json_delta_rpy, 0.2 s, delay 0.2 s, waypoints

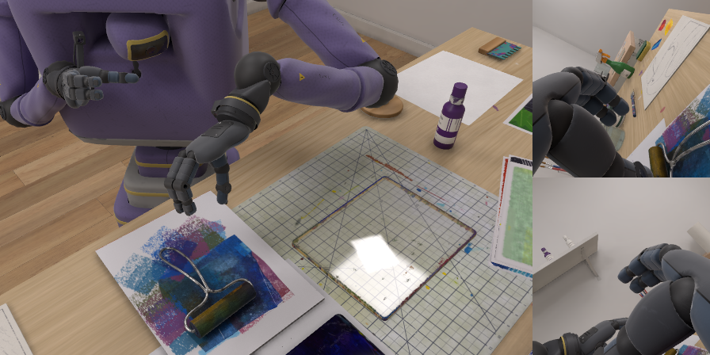R 399 35 228, 24 97 11, 90 -26 35, 83, tips 17 -11 104, 26 92 107, 7 92 107. L 566 195 139, 52 2 -86, -67 63 -39, 54, tips 17 -5 106, 26 -75 107, 7 -75 107. Camera 1055 307 621, -74 -3 -67, -4 100 0

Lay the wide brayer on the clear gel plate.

{"right": {"position": {"x": -0.3, "y": 0.3, "z": 0.2}, "rotation": {"roll": 0.0, "pitch": -0.1, "yaw": 0.0}}, "left": {"position": {"x": 21.2, "y": -29.0, "z": -25.0}, "rotation": {"roll": 16.0, "pitch": 1.4, "yaw": -3.7}, "thumb": {"thumb_x": 0.1, "thumb_y": 0.3, "thumb_z": 0.0}, "index": {"index_x": 0.0, "index_y": -0.3, "index_z": -0.9}, "middle": {"middle_x": 0.0, "middle_y": -0.1, "middle_z": 0.1}}}
